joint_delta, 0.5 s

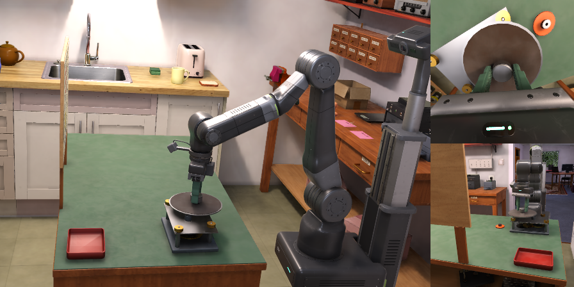R joints -10 22 93 0 66 26, 486 6 111, 0 0 -100, -28 -96 0, 40. Torso joints 410. Base. Camera 733 1509 798, -18 -93 -32, -98 15 10

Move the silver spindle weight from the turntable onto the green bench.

R501486479500535498482 B500500500
